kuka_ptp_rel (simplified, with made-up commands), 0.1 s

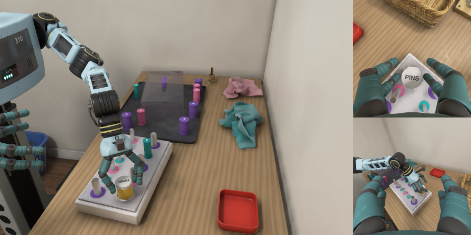R joints -10 41 44 122 -70 78 -122, 426 -321 323, 60 76 -26, 74 -65 -17, 112, tips 19 -66 131, 19 66 131, -19 66 131, -19 -66 131. L joints 68 -21 -65 40 -131 63 -85, 573 -208 120, 33 -39 -86, -76 -64 0, 55, tips 19 36 131, 19 -35 131, -19 -33 130, -19 32 131. Torso joints 702. Base. Camera 864 -713 682, -23 82 -53, 96 27 -1

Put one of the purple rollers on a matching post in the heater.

L: GRIP(55.9)
